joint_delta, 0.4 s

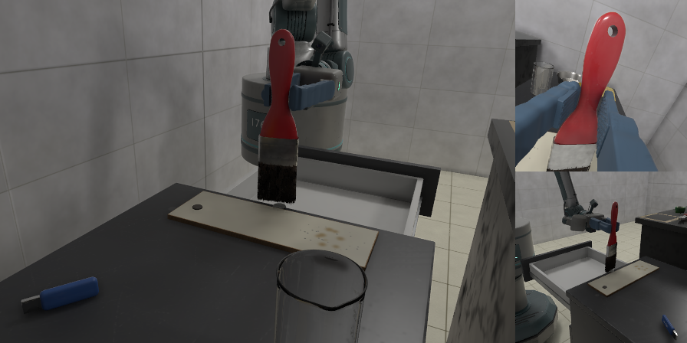R joints -42 45 119 37 -74 169, 621 331 186, 99 11 -5, 11 -99 3, 27. Torso joints 19. Camera 1120 662 293, -76 -54 -36, -59 81 3

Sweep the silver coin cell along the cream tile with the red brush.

R498499506503494503485
